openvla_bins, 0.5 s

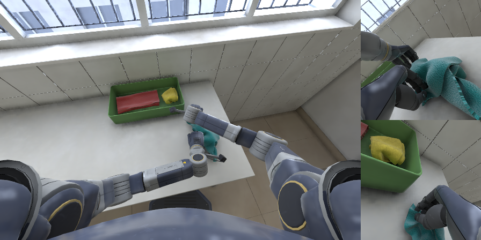R 69 -17 819, 1 50 87, 26 -84 48, 0, tips 15 39 124, 21 53 126, 3 52 126, -13 47 121, -28 49 109. L 94 116 734, 1 26 96, -5 96 -26, 0, tips 17 -43 122, 23 -59 126, 5 -57 125, -12 -53 122, -28 -55 109. Base. Head 0 58. Camera 1485, 0 -53 -85

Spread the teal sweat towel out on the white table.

130 109 99 129 122 119 0 128 128 128 128 128 128 128 128 128 128 128 128 128 128 128 124 117 96 119 132 137 0 129 127 128 128 128 128 128 129 128 128 128 128 128 129 128 128 128 128 128 128
